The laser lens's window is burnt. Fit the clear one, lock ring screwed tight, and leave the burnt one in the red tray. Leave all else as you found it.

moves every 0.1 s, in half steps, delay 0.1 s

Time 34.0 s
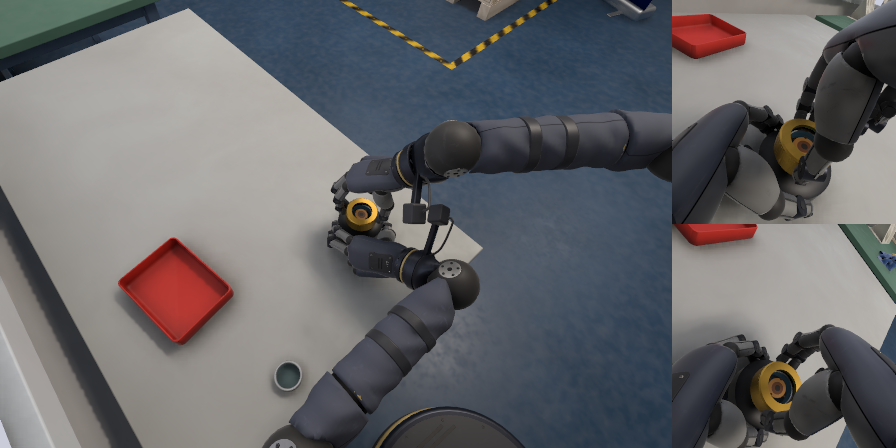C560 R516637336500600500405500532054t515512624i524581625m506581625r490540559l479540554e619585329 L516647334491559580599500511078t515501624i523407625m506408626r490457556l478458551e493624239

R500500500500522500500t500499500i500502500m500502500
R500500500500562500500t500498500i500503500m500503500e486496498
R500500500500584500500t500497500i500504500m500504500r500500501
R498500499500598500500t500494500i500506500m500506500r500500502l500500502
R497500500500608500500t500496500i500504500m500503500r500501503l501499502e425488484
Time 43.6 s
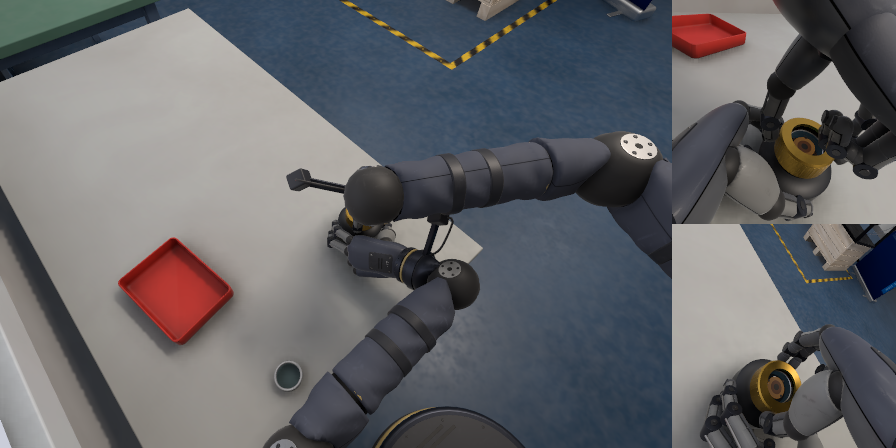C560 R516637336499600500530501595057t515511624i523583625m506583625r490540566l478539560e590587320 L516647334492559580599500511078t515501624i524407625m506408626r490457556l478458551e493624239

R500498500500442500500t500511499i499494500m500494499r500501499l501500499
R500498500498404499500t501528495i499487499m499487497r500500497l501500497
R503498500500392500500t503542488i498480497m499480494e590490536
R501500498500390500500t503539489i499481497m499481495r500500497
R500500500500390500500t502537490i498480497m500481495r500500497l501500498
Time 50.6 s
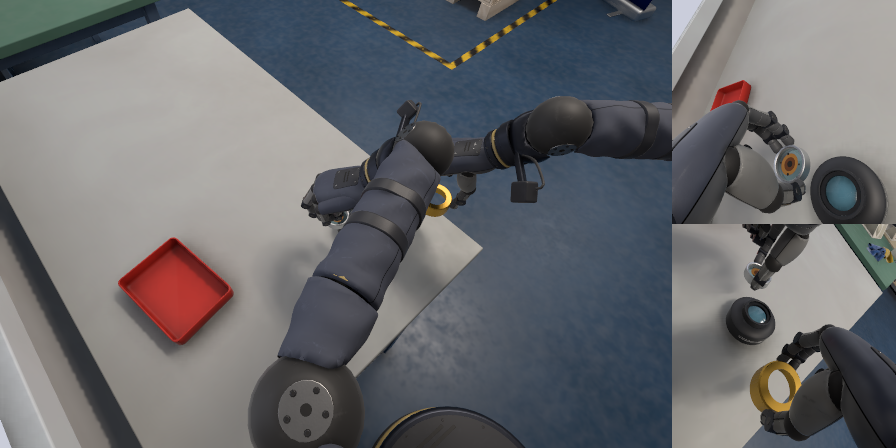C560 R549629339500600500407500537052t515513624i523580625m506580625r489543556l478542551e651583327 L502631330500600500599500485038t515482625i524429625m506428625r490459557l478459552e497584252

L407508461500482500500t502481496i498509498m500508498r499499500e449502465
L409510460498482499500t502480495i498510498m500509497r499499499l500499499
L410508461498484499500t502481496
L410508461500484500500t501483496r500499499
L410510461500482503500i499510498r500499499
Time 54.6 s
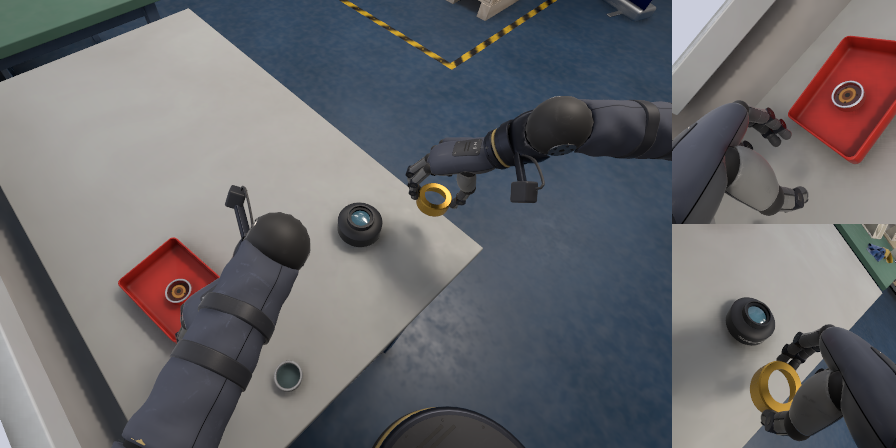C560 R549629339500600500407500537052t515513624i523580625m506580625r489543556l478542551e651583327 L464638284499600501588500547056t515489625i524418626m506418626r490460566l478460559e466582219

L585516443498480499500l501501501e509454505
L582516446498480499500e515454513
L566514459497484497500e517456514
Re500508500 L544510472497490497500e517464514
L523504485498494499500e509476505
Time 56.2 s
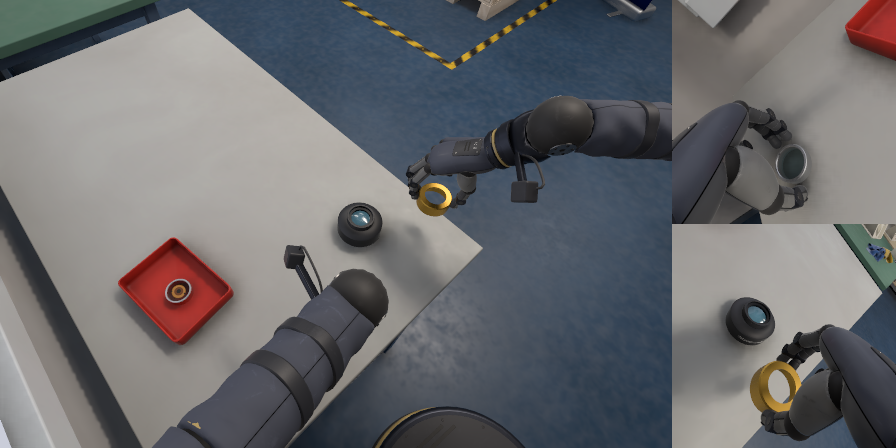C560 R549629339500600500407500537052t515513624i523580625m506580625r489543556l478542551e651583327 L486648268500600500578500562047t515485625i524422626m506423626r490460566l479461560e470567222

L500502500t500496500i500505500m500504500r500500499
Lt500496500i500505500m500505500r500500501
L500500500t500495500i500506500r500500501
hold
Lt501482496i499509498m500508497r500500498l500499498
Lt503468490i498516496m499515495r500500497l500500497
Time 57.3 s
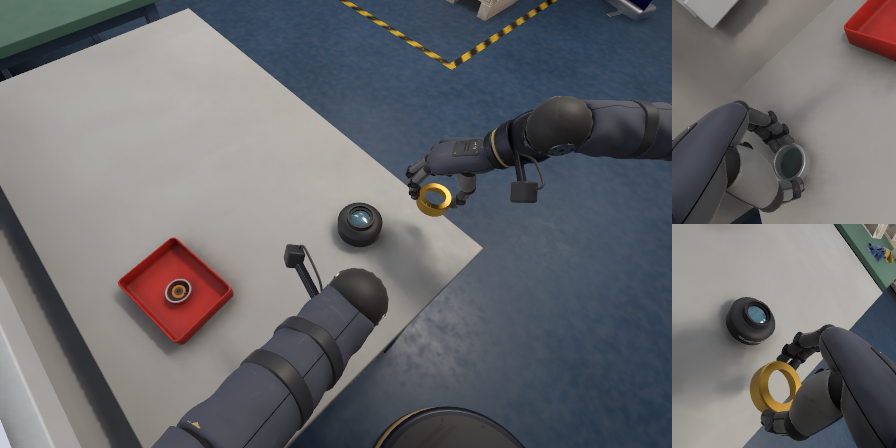C560 R549629339500600500407500537052t515513624i523580625m506580625r489543556l478542551e651583327 L486647268501600500579499561036t515479624i524428625m506428625r490460562l479461556e470567222

L526476553500520500500t500487498i499507499m500507499l500500498
L532476571500526500500t500491498i499506499m500505499r500500497l500500498
L535478582500532500500t500493499i500504499m501504499
L540478586502534501500t500494499i499503499m501503499r499499498l500499499e548490551
L540478586502534501500t500493499i499504499r499498500e549488547
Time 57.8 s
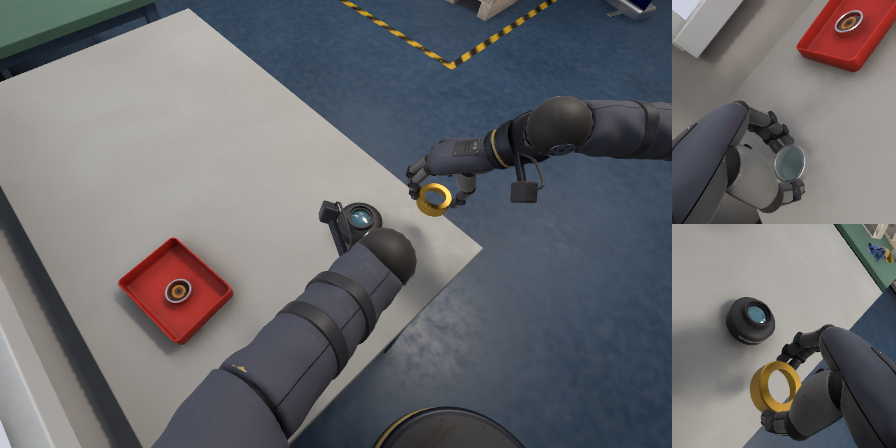C560 R549629339500600500407500537052t515513624i523580625m506580625r489543556l478542551e651583327 L493641284501600499590499543038t515481624i524428625m506428626r491460558l479460553e478564232

L539478588502534501500t501488498i499506499m500505498r499498500l500499500e549494544
L539480588500534500500t501482496i499509498m499508497r500498499e549498541
L539484588501534498500t502479495i499510498m499510497l500499499
L539486588501534498500t502479495r500499498
L540490586502534501500i499510498e544526537
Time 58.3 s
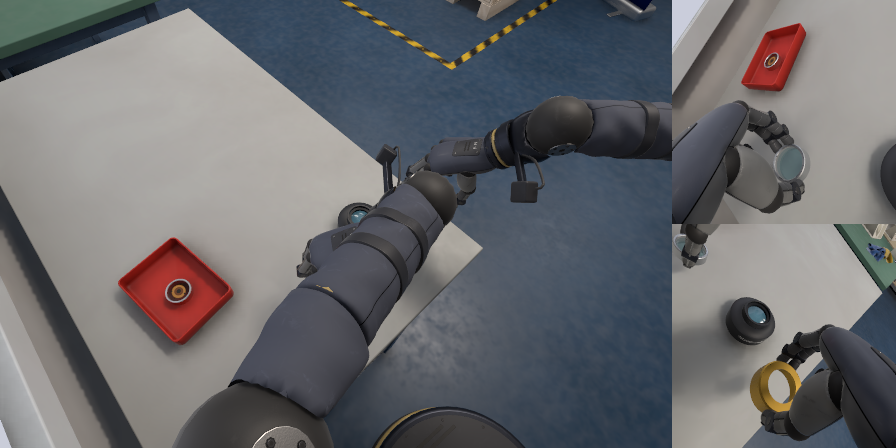C560 R549629339500600500407500537052t515513624i523580625m506580625r489543556l478542551e651583327 L504635309501600499599499512037t515480624i524428625m506428625r490458557l479459552e492564245

L540494586502534501500e540546536
L535500579503532500500t501481496e536556535
L529502571503528500500e534554528
L521502552503520500500e529540522
L514502533503514500500t501482496i499509498m500508497e520522514
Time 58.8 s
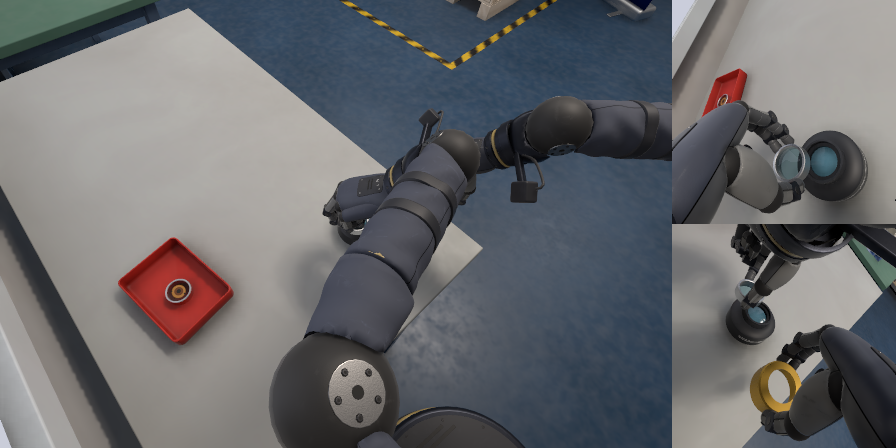C560 R549629339500600500407500537052t515513624i523580625m506580625r489543556l478542551e651583327 L514634331500600499598499482036t515480624i524428625m506428625r490457556l478458551e503575255

L507500516t501483497m500508498e507510504
Le502504501
hold
Lt501484497i498508499
L500500500t501485497m500507498
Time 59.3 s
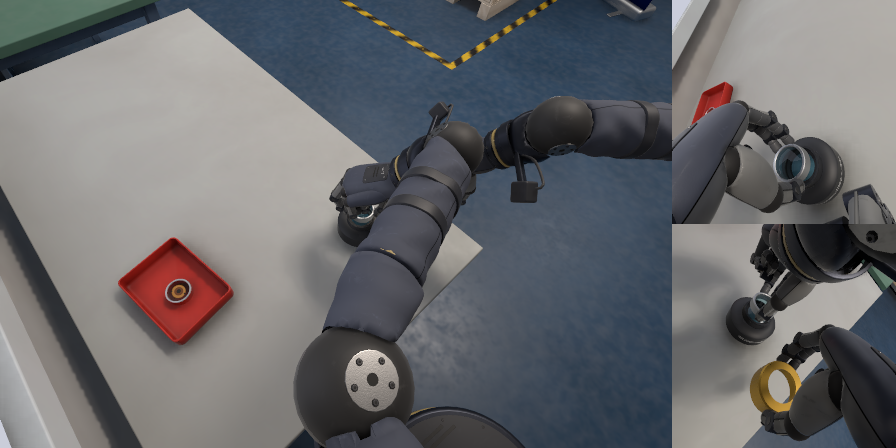C560 R549629339500600500407500537052t515513624i523580625m506580625r489543556l478542551e651583327 L516634336500600500597500476037t515480624i524428625m506428625r490457556l478458551e506578256

L500500500t501486497i499507499
Rt502518498 L500502500t501487497m501506498e499512502
L499506502t501488498i499506499e499518502
L497510500e497516500
L500512500t501486497i499507498e499518502
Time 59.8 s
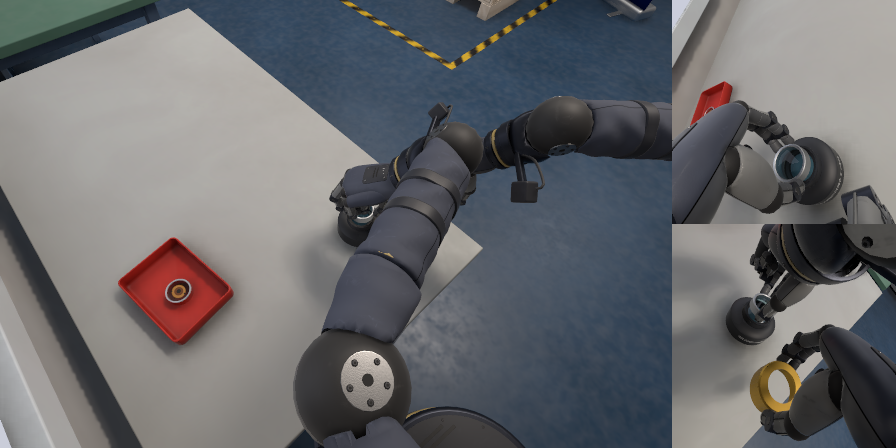C560 R549629339500600500407500537053t515513624i523580625m506580625r489543556l478542551e651583327 L516635336500600500597500476037t515481624i524428626m507428625r490457556l478458551e506580257

Rt501519497 L500510500t501484497i499508498m499507498e499520502
L500510500t501483497e500518503
L498510499t501482496i499509498m500508497e499516502
L498508499t501481496m500509497
Lt501483497m500508498
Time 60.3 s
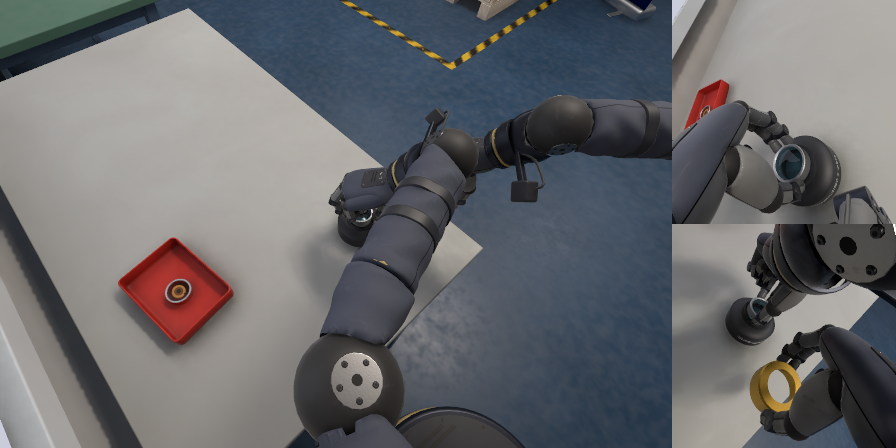C560 R549629339500600500407500537052t516513624i523580625m506580625r489543556l478542551e651583327 L516638336500600500597499476037t515480624i524428625m506428625r490457556l478458551e506585257

L500504500t500492499i499504500m500503500
Lt500501500i500499500m500499501
L501504498503498500500t500501500i500498500m500498501
L501502498506498500500t500502500i500496500m500496501
L498500496514496496500t500503500i500495500m500495501
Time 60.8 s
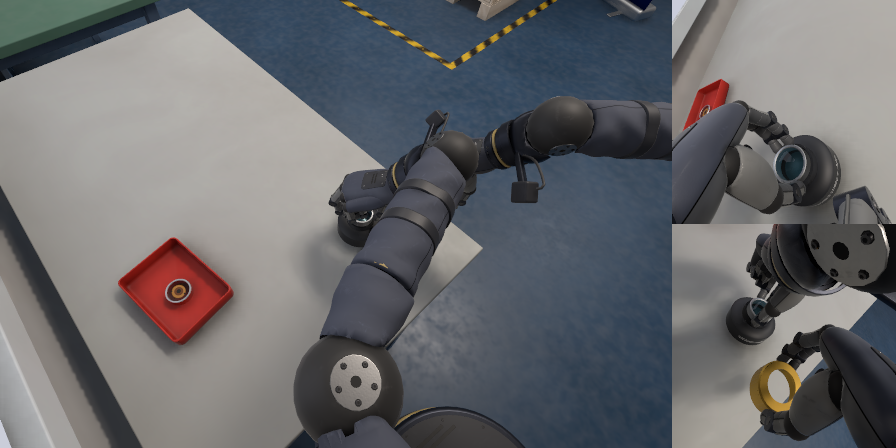C560 R549629339500600500407500537052t516513624i523580625m506580625r489543556l478542551e651583327 L516638336500600501597500477040t515483625i524428625m506429625r490457556l478458551e505585257

L498498493522492492500t500509500i500490500m500487501r500502502l500501502
L498496490528488492500t500516500i500483500m500477500r500501504l500501503
Rt500519498 L501496490531488495500t500522500i500477500m500475499r500503505l501503504
L502498491532488496500t500521498i500478499m500477499r500501507l501501505
L502502491534488494500m500487500r500501505l500500503
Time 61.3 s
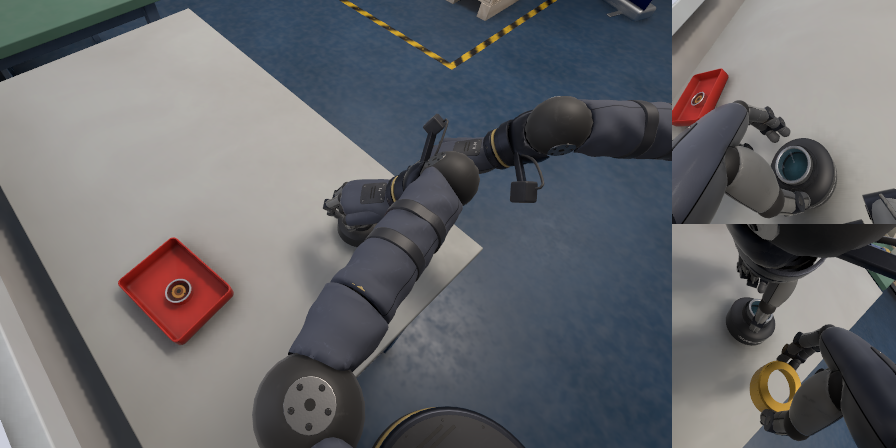C560 R548629339500600500407500537052t516513624i523580625m506580625r489543556l478542551e651583327 L516637335503597522599500484075t515498625i524409626m506407625r490459560l478460554e496587252

L501504493532488496500i500494498r500499503l500500503
L499506492532488496500i500498499r500500502
L502508491532488496500
L502508491533488499500i500499500l501500501e485518487
L502510491531488500500e491514492
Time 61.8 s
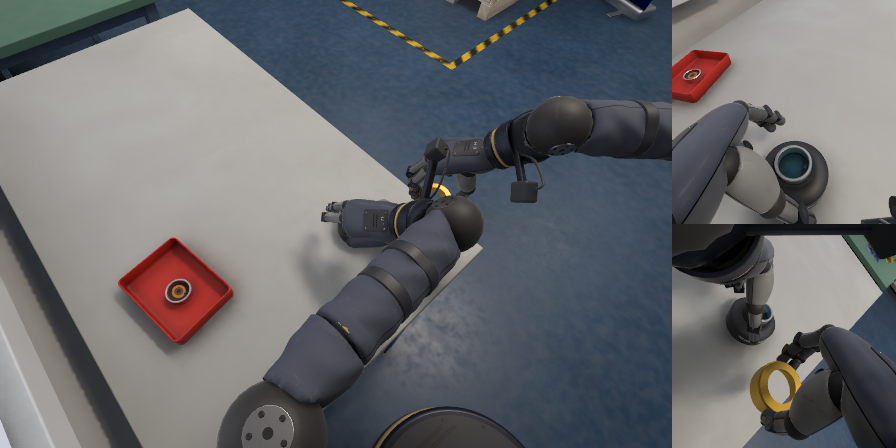C560 R549629339500600500407500537052t515513625i523580625m506580625r489543556l478542551e651583327 L516638334502586552600500496096t515512623i524394624m506394625r490460566l478461558e489592247

L501510493531488500500e494530492
L502510494533488501500l500500501e496552489
L504508493533488501500e501556490
L502508494526490501500e502546491
L501504496517494501500e504536493
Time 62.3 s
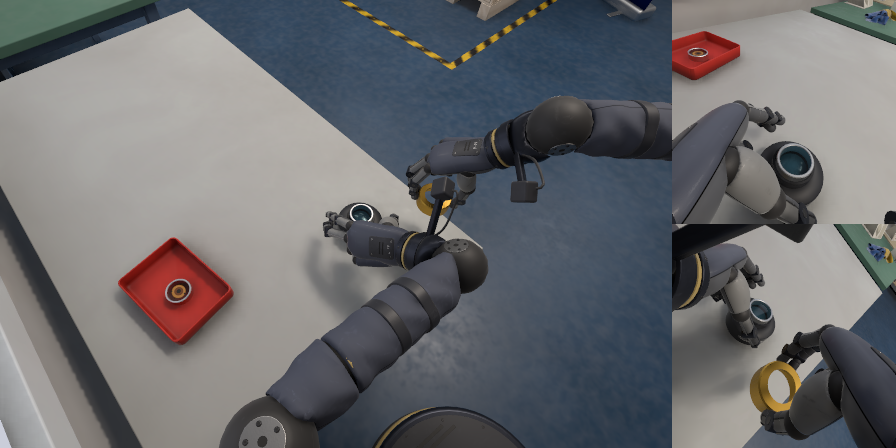C560 R549629339500600500407500537052t515513625i523580625m506580625r489543556l478542551e651583327 L516640333495566575600500507096t515512623i524394624m506394625r490460566l479461560e488602244

L500502497512496502500
hold
hold
hold
hold
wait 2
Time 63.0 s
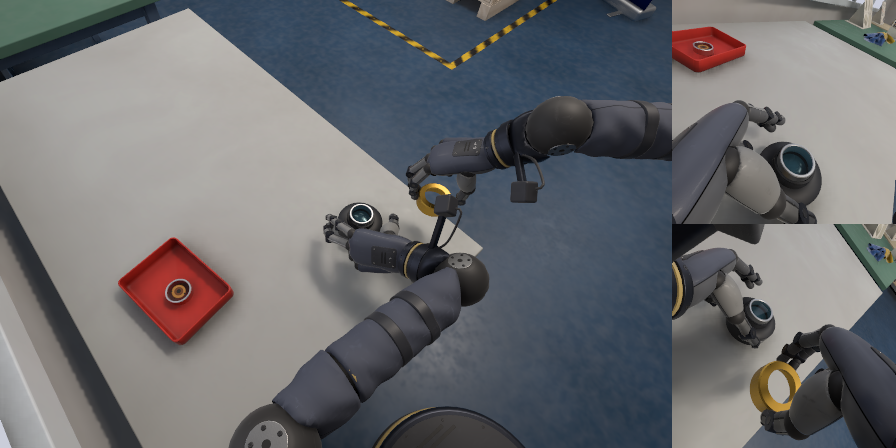C560 R549629339500600500407500537052t515513625i523580625m506580625r489543556l478542551e651583327 L516640333491559580599500511096t515512623i524394624m506394625r490460566l479461560e488607243

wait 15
R487500500 L501508498
R472500502500496500500 L502518501e505524497
R451500503500494500500 L500528503e509542492
R432500503500492500500 L499530504t500490502i500507501m500504500e511544491
R425502502500490500500 L499524504500500500500t500482502i500515501m500512500e511534493
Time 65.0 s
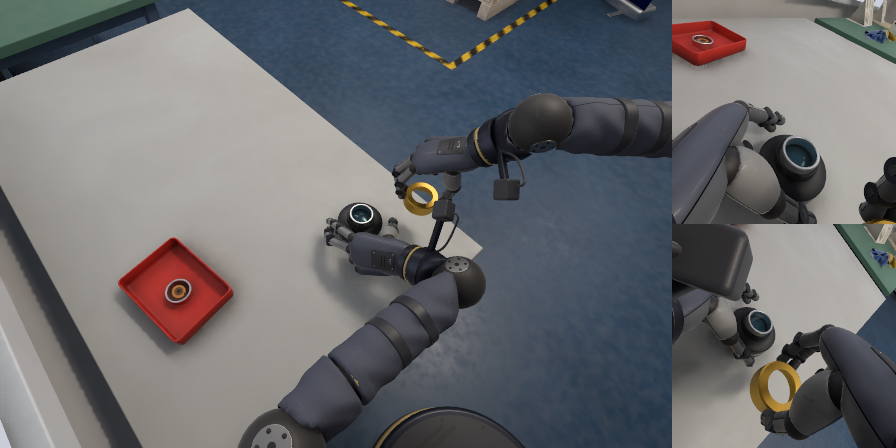C560 R541629340500600500406500534052t515513625i523580625m506580625r489543556l478542551e646583328 L517644333491559580599500511096t515512623i524394624m506394625r490460566l479461560e489612243

R428502502499490502500 L500516503i500514501e508522496
R445500503500494503500 Lt500488500i500512500m500512500e504512498
R465500502502496501500 Lt500502500i500499500m500512500
R484500500 L502502501t500491501i499505501m500503500
Rt500518497i500492499 Lt501472499i499513501m500510499r500499498l500500498
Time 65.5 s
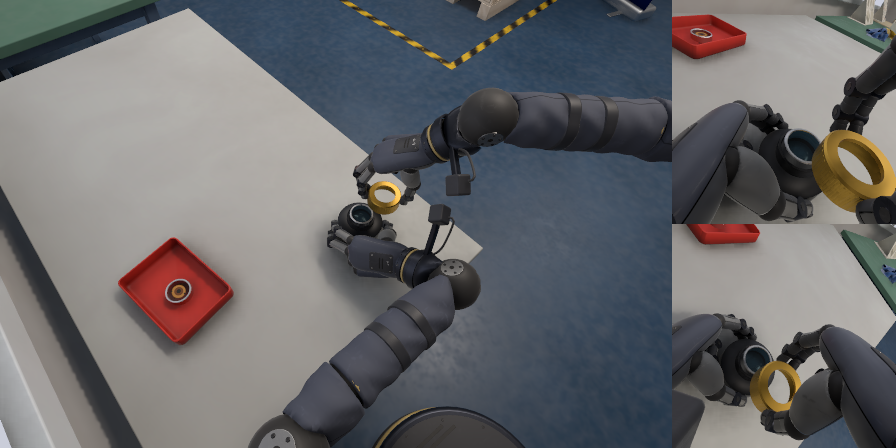C560 R526630340500600500404500527052t515513625i523580625m506580625r489543556l478542551e630584330 L516647334491559580599500511082t515503624i524405625m506407626r490460566l479461560e491617241

R500498500 Lt502454494i498522500m500516498r500500497
Lt502452493i498524500m499520498l501500497
Lt502453492i498526499m499522497r500500497l501499497
Lr500500497
Ll501500498
R502500501 Lr500500497l500500498
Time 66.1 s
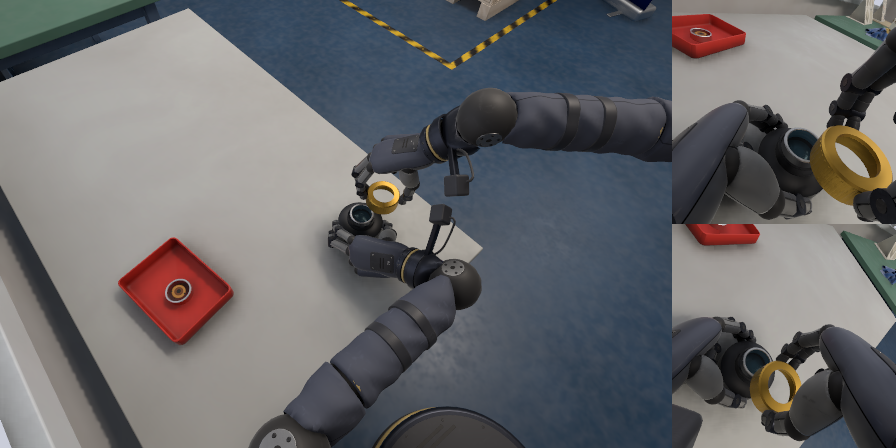C560 R525630340500600500404500528052t514513624i524580625m506580625r489543556l478542551e629584330 L517647334492559580599500510078t515499625i524405625m506406625r490460562l479460556e491617242

hold
Lr500499497l500500498
R494500498t502518498
R487502494 Lr500499498l500499498
R473504488
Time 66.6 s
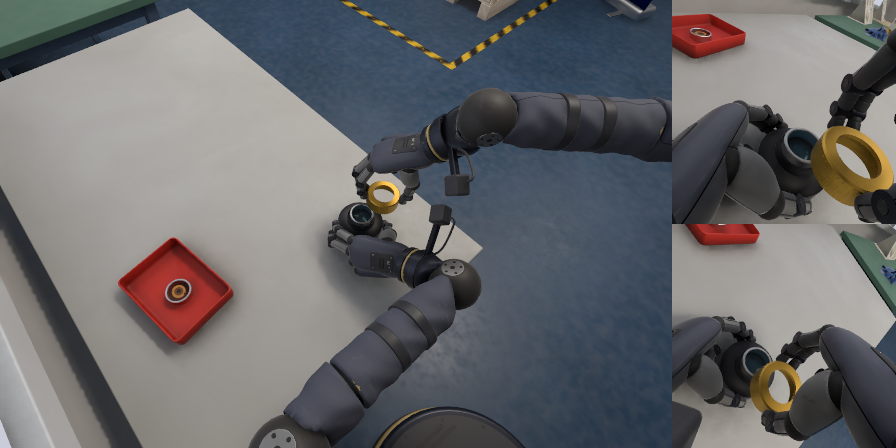C560 R525630340500600500404500528052t514513624i524580625m506580625r489543556l478542551e629584330 L517647334492559580599500510078t515499625i524405625m506406625r490459558l479460553e491617241

R463504482
R461508481 Li499526500r499499499l500499499
R472514487
R485518493
R494520498 Lr500499499
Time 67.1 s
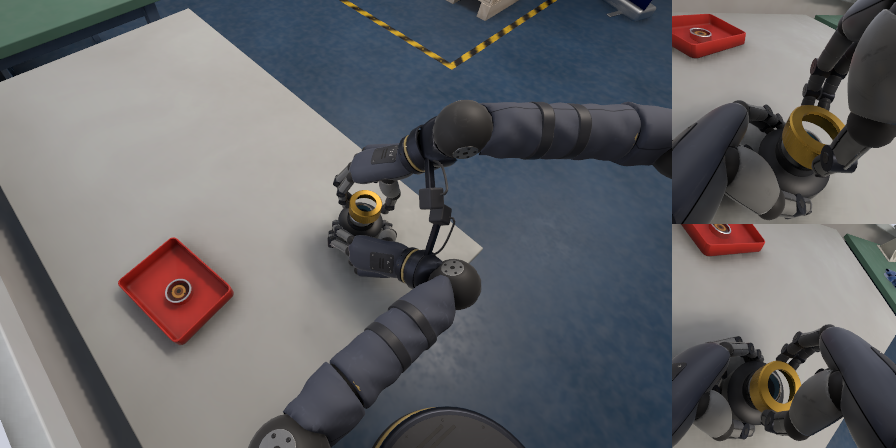C560 R517632336500600500404500528052t515513624i524580625m506580625r489543556l478542551e621585329 L517647334492559580599500510078t515499625i524405625m506406625r490458557l478458551e491617242

R500520500e500502500
R502518501
R500510500
R500510500
R500506500500520500500e494508500
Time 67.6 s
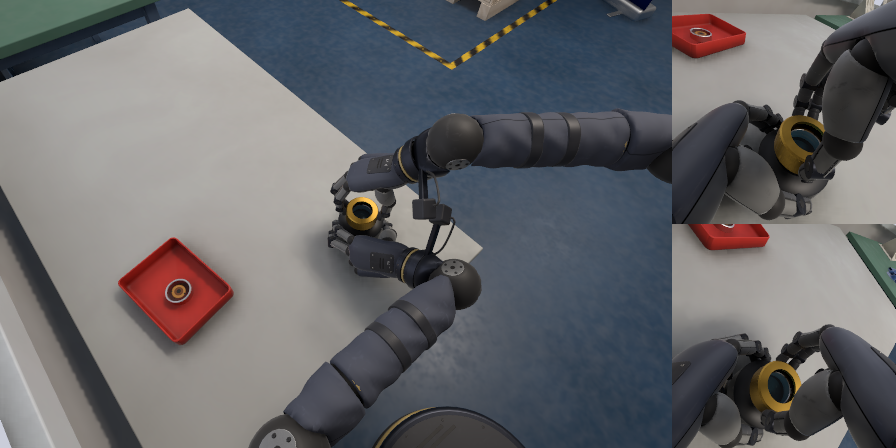C560 R516637336500600500404500528052t515513624i524580625m506580625r489543556l478542551e620586329 L517647334492559580599500511078t515499625i524405625m506406625r490457556l478458551e491617241

R500502500498554499500
R500502500498580499500
R498502499500596500500t502519498i498491500m500490498
R500502500500606500500
R500502500500612500500e412492478
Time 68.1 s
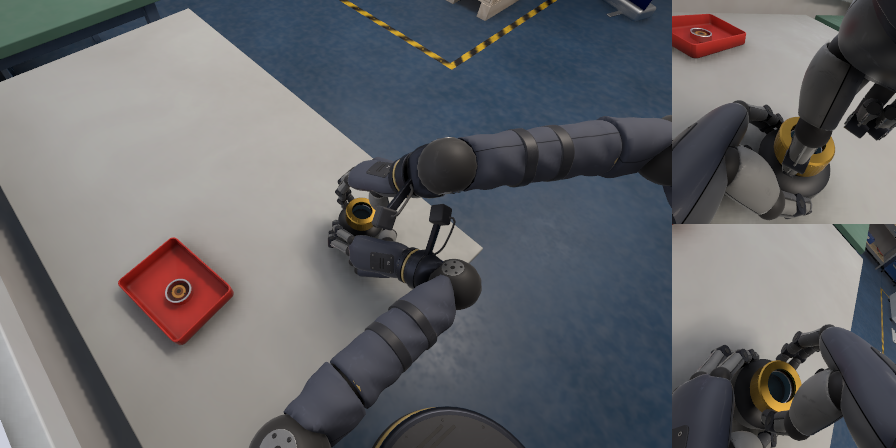C560 R516637336500600499432501573052t515513624i524580625m506581625r489543556l478542551e614585328 L517647334491559580599500511078t515499625i524405625m506406625r490457556l478458551e491617241

R498502499501612498500
R498502499501610498500e402502462
R500502500501604498500t502514498i499493499m500492498
R500502500500564497500t501505500i500497500m500497500
R500502500500522497500t500499500i500501500m500501500
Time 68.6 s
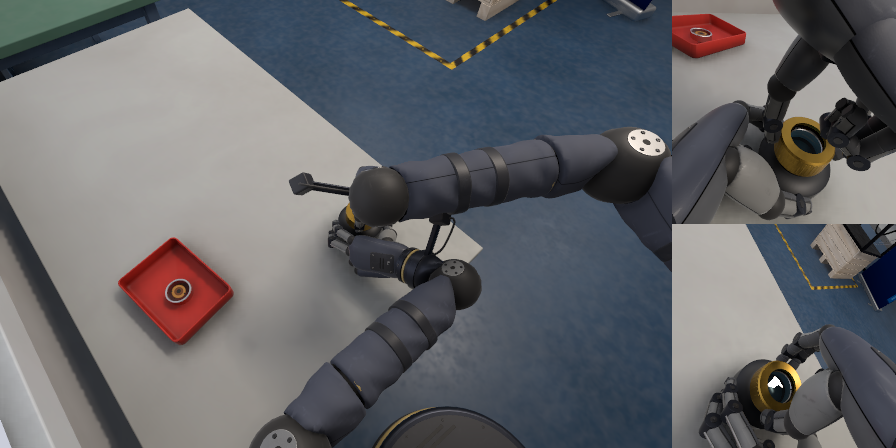C560 R516637336499600500527500596053t515513625i524580626m506581625r489543556l478542551e590586320 L517647334492559580599500511078t515499625i524405625m506406625r490457556l478458551e491617241

R501502498t500498500i500502500m500502500
Rt500497500i500504500m500503500
R500502500500500500500t500496500i500504500m500504500
Rt500495500i500505500m500505500r500498503l500499501
Rm500503500r500499503l501498505
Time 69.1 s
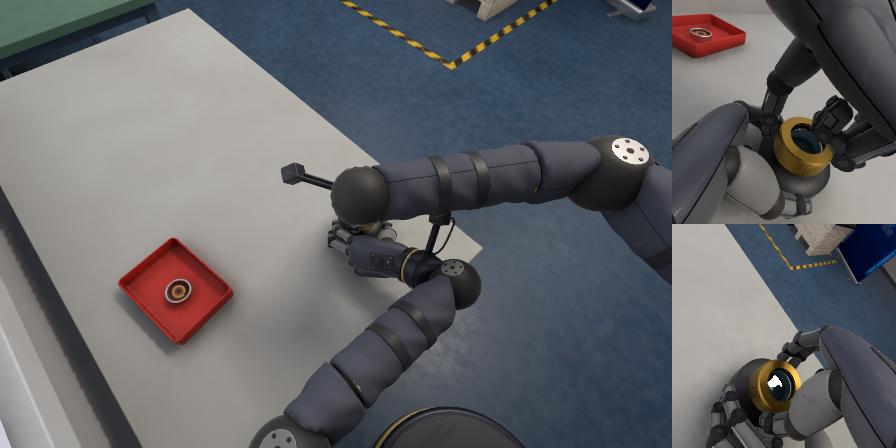C560 R516637336500600500536500593060t515509625i524585626m506584626r489543556l478542551e588586319 L517647334492559580599500511078t515499625i524405625m506406625r490457556l478458551e491617241

Rt500498500i500502500r500498506l500499504
Rr500499503l501499503
R499498502500492500500r500500502l500500502
R499498502500454500500r501498503
R502500501500412500500l500500502e574486536
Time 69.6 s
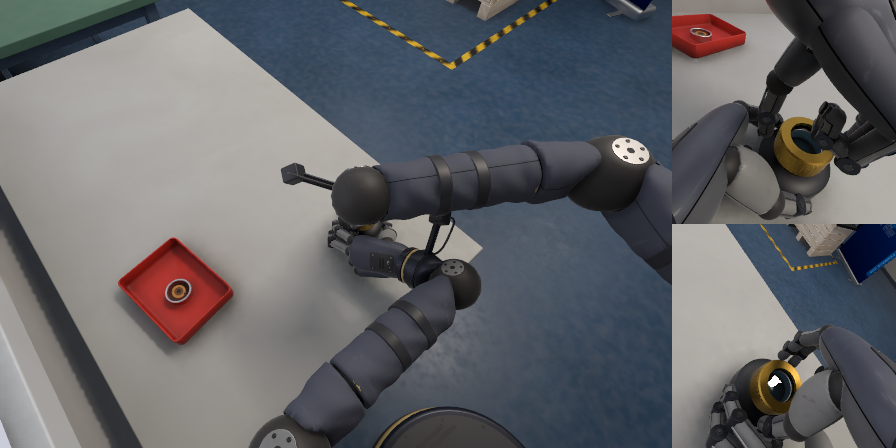C560 R516637336500600500534500594067t515506625i524588626m506587626r490541561l478540556e588586319 L517647334492559580599500511078t515499625i524405625m506406625r490457556l478458551e491617241

R503500503500394500500r500499503
R502498501500392500500r500500502l501500502
R498500499500390500500e589500525
R500500497497392500500t500503500i500498500m500496500r500501501l501499502 Lt501454492
R501498498499404502500t500504500i500497500m500495500e559494511
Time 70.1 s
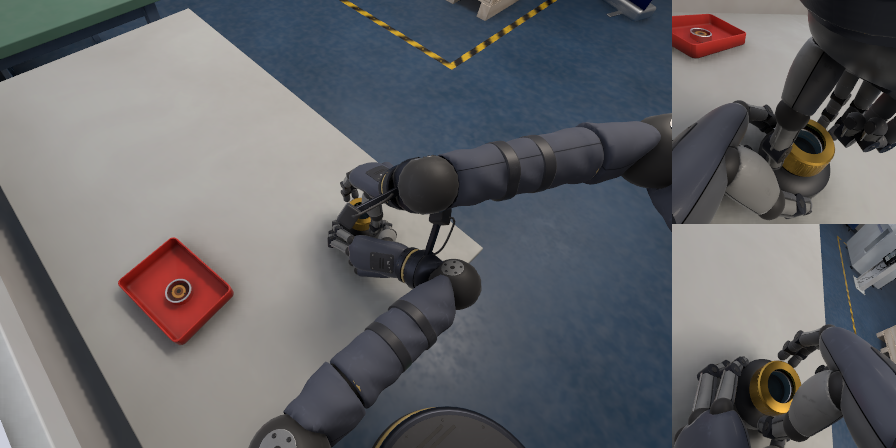C560 R516637336501600500444500583067t515506625i524588626m506587626r490540565l479540558e610585328 L517647334492559580599500511078t515499625i524405625m506406625r490457556l478458551e491617241

R502500501499416502500m500495500e543474505
R500498503499430502500t500504500i500497500m500497500e523474501
R497498503500462503500t500503500i500497500m500499500
R499500502499500502500t500503500i500497500
R500500500499538502500t500505499m500496499
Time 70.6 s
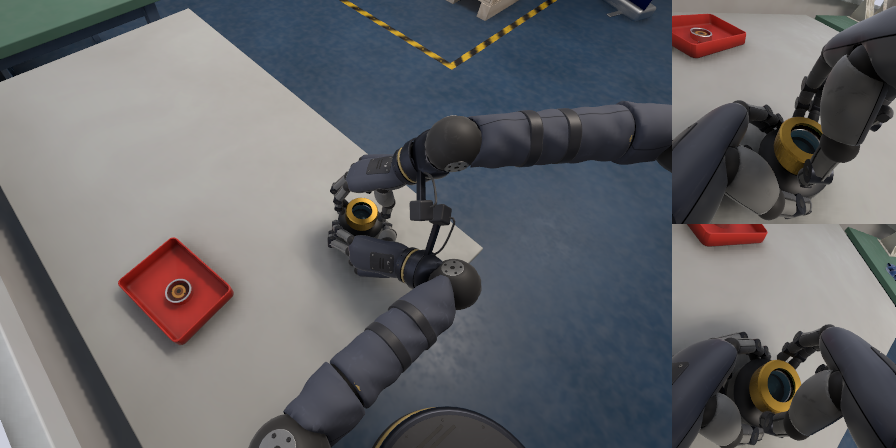C560 R516637336500600500404500528058t515510625i524584626m506582626r490540566l479539560e620581329 L517647334491559580599500511078t515499625i524405625m506406625r490457556l478458551e491618242

R498500499500566500500t501522497i499491499m500488497r500500498l500501498
R498500499500582500500t503536491i498483497m500482495r500500497l501500497
R498500499500598500500t503532493i498484498
R499498502500608500500t503527495i499486498m500484497r500500497l501500497e422486481
R499498502500610500500t502518497i499491499m500488498r500500497
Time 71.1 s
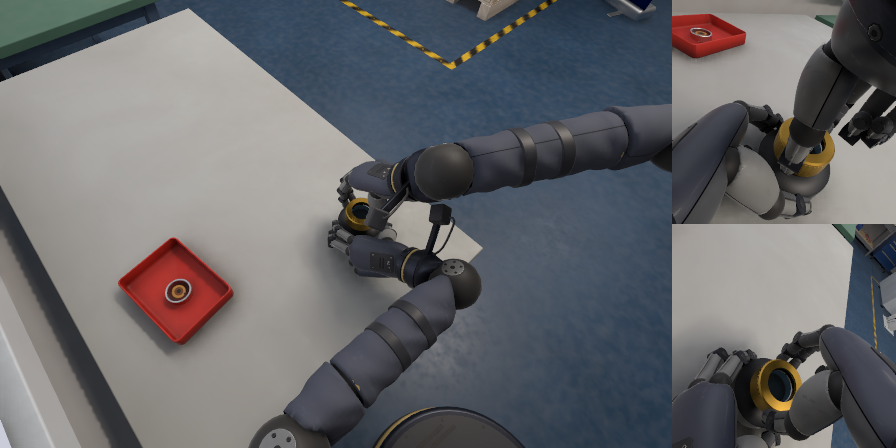C560 R517637336500600499439501579052t514514624i524581625m506581625r490540563l479539557e612578327 L517647334491559580599500511078t515499625i524405625m506406625r490457556l478458551e491618242

R499498502501610498500t502513499i499494500m500491499l500500498e402494464
R498498499501610498500t502510499i499496500m500493499r500500497l500500498
R498498499501590498500t501506500i500498500m500496500r500500499l500500499
R498498499501546498500t500502500i500499500m500499500r500500501l500500501
R500498500500492500500t500499500i500501500m500501500
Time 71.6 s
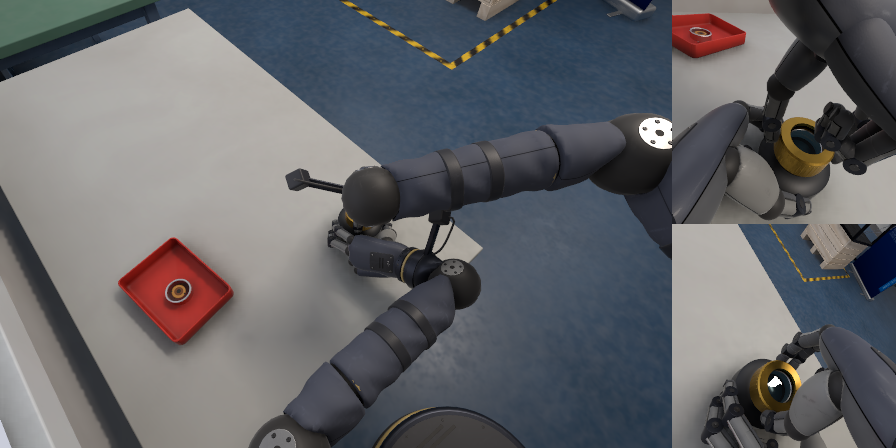C560 R516637336499600500531500595053t514512624i524581626m506580626r490540560l479539554e589579319 L517647334492559580599500511078t515499624i524405625m506406625r490457556l478458551e491617241

R500500500498436499500t500498500i500503500m500503500e552486525
R500500500498402499500t500497500i500504500m500504500
R503500500500392500500t500493500i500506500m500507500r500500501l500500501e593490536
R503500500500390500500t500495500i500504500m500504500r500500502l500500502 L500502500
R500500500500390500500t501497500r500500503
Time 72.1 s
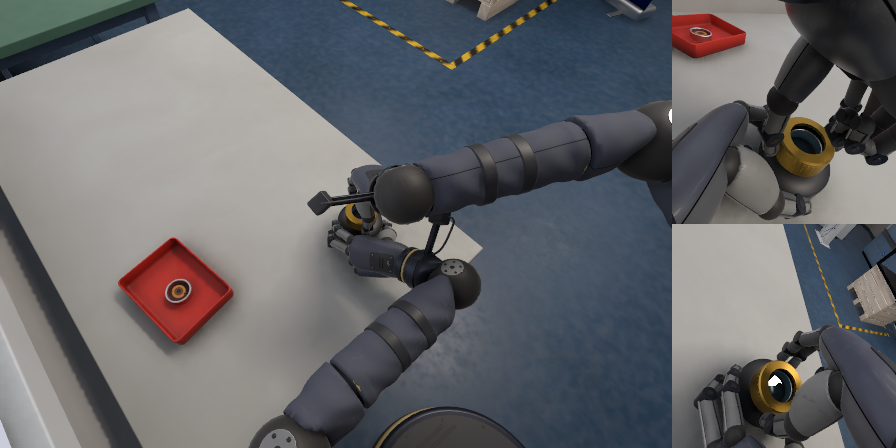C560 R516637336500600500475500597062t514508625i524586626m506585626r491540561l479539556e602577325 L517647334492559580599500511078t515498625i524405625m506406625r490457556l478458551e491617241

R500500500499396502500t501504500i499496500m500495500r499500504l500500503e570508517
R502500501499406502500e552500510
R500500503499416502500m500495500
R499500502499444502500t500504500i500496500m500497500e519504503
Rt500502500i500500499m500498499
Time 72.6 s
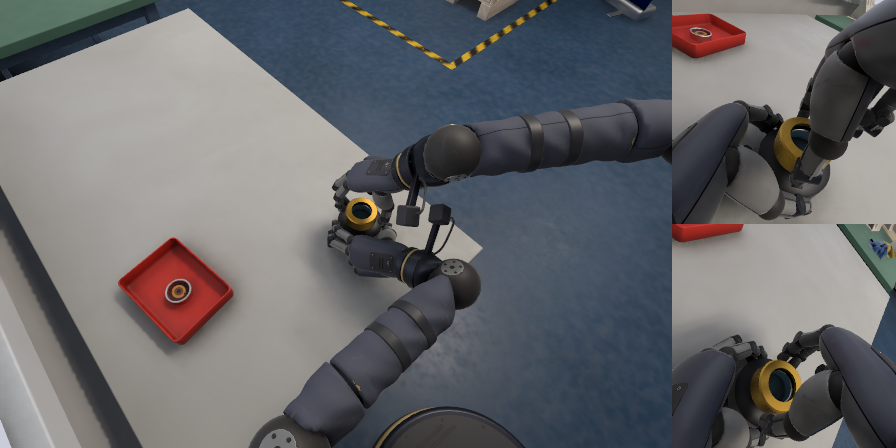C560 R516637336501600500407501537060t515509625i523584626m506584626r490540566l478539559e619578329 L517647334492559580599500511078t515499624i524405625m506406625r490457556l478458551e491617241

R500500500500520500500t500513499i500494499m500493498r500501498l501500499
R500500500500554500500t502527496i499488499m500487497r500500497l501500497
R500500500500572500500t503534492i499483498m500483495
R500500500500586500500t503528495i499487499m500485497r500500497e455478488
R500500500500600500500t502523496m500486498r500500497l501501498
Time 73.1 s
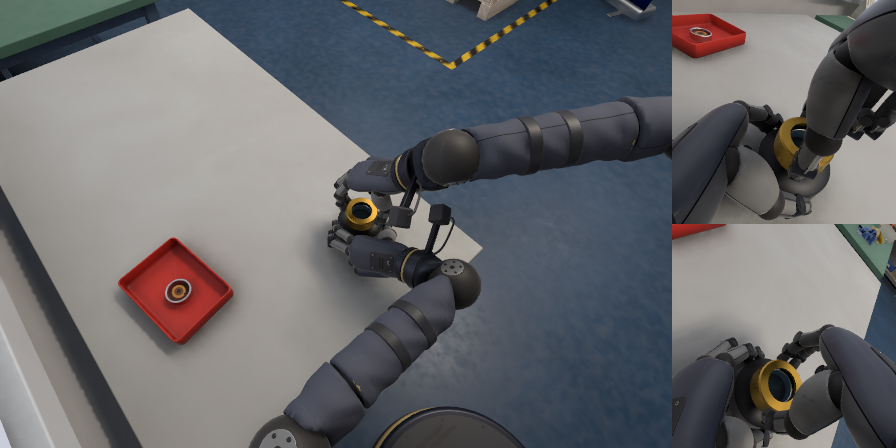C560 R516637336500600500419501558052t515514624i524581625m506581625r490540563l479539557e616575328 L517647334492559580599500511078t515499624i524405625m506406625r490457556l478458551e491617241

R499500502500608500500t501515498i499491500m500490499l501501498e414486475
R499500502500612500500t501510499i499493500m500492499r500500497l501501498
R500500500501612498500t501508499i499496500m500494499l500500498
R500500500501608498500t501507499i500497499m500496499e405512457
R500500500500572497500t500503500i500499500m500498500r500501500l500500499
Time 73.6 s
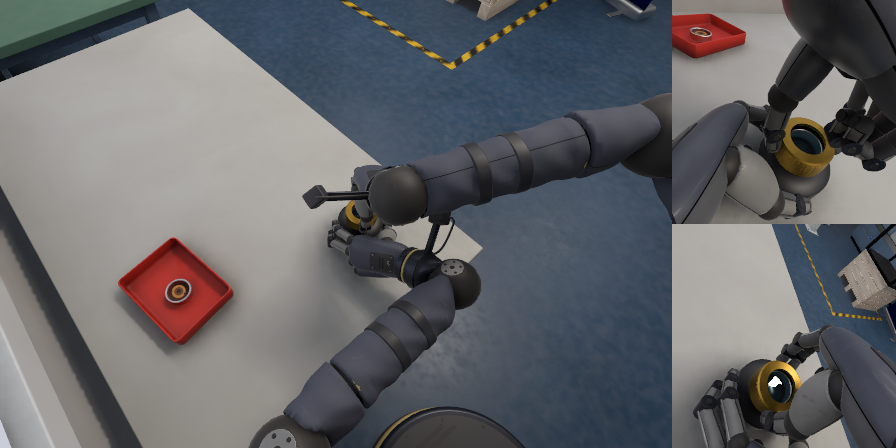C560 R516637336499600500505500600054t515512625i524581626m507580626r490540560l479540554e595574321 L517647334492559580599500511078t515499624i524405625m506406625r490457556l478458551e491617241

R500498497500524497500t500501500i500501500m500501500r500500501l500500501
R500498500500468500500t500499500i500502500m500502500
R502500501500420500500t500497500i500503500m500503500
R503500500498396499500t500496500i500504500m500504500e588484538
R501500498498390499500t500495500i500504500m500505500r500500502l501500502
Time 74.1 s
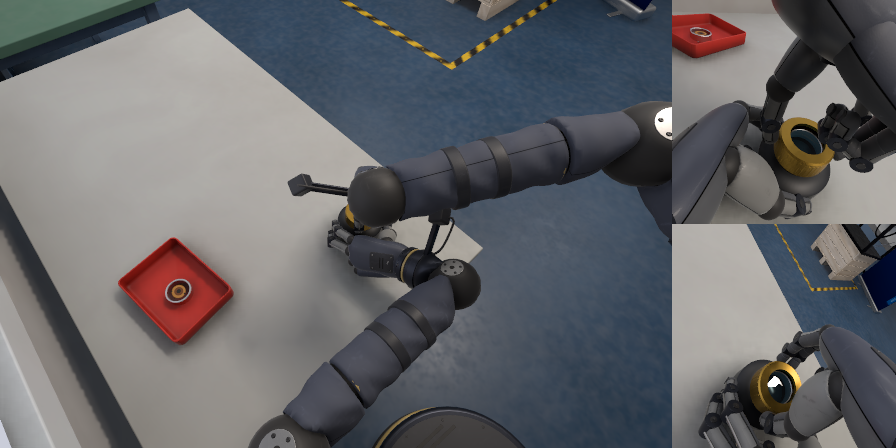C560 R516637336500600500507500600058t515510624i524583625m507583626r490540560l478540554e594574321 L517647334492559580599500511078t515499624i524405625m506406625r490457556l478458551e491617242

R500500500500390500500t500497500i500503500r500501503l500500502
R500502500500390500500t500503500i500498500m500497500r500500505l500499505e587510524
R502502501499402502500t500505500i500495500m500495500r500500504l500499504e562500513
R500500500499416502500
R499498502499426502500i500499500
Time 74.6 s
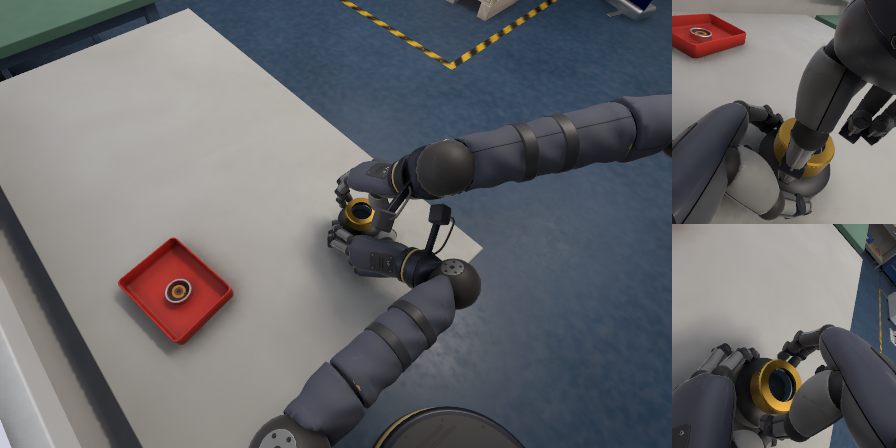C560 R517637336501600500420501560060t515509624i524584626m507584626r490540565l478539559e615573328 L517647334491559580599500511078t515499625i524405625m506406625r490457556l478458551e491617241

R499500502499452502500t501514499i499494500m500493499r500500499l501500499
R502502501499486502500t502528495i499487499m499486497r500500497l501500497
R500500500500528500500t503535492i499483498m499483496e497504500
R500500500500562500500t502528494i499486498m500487496r500500497
R500500500500578500500t501522496i499488498m500487497r500500497l501501497
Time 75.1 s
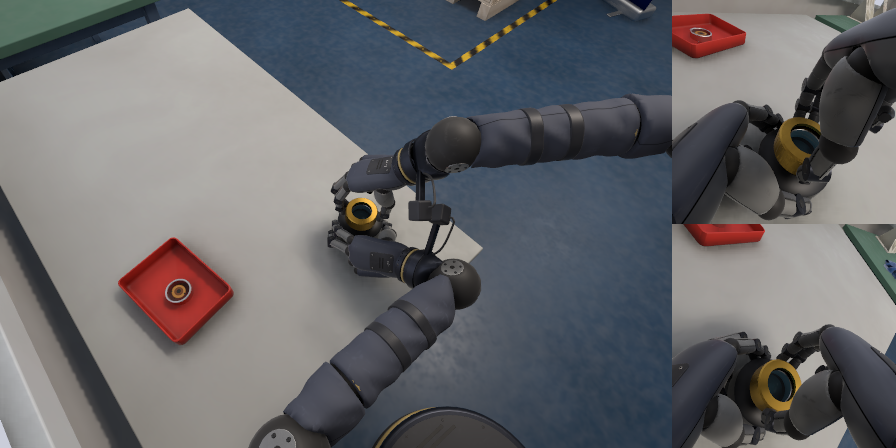C560 R517637336500600500407500537052t515514624i524582626m506581625r490540563l479539557e619577329 L517647334492559580599500511078t515499624i524405625m506406625r490457556l478458551e491617241

R499500502500592500500t501515498i499491499m500491498
R497500500500604500500t500510499i499493499m500493499r500500497
R499500502500610500500t500508500i499495500m500494500r500500497l500500498e414492475
R500500500501612498500t500506500i499496500m500496500l500500498
R500500500501610498500t501506500i499497500r500501499l500501499e403504460
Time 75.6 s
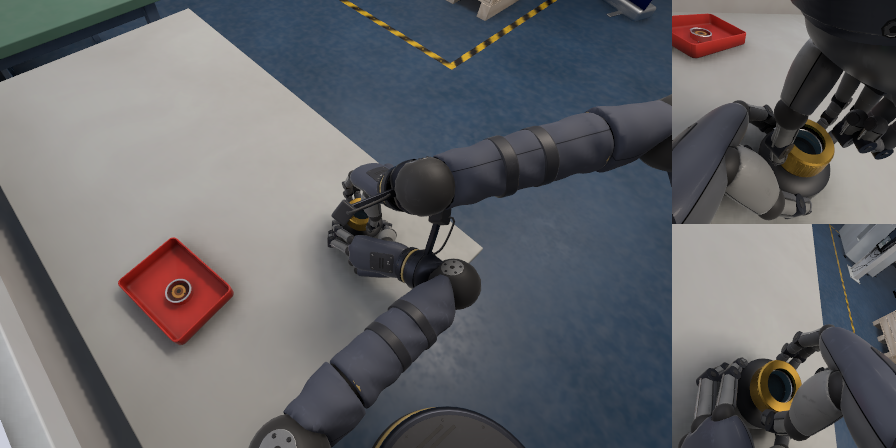C560 R516637336499600499470501595054t514512624i524581625m506581625r490540560l479540554e604574325 L517647334492559580599500511078t515499624i524405625m506406625r490457556l478458551e491617241

R500500500501600498500t501504500i500498500m500498500l500501500
R501500498501558498500t500501500i500499500m500499500r500500501l500500501
R501500498500508500500t500499500i500501500m500501500
R500500500498452499500t500498500i500502500m500502500
R500500500498410499500t500497500i500503500m500503500e574482533
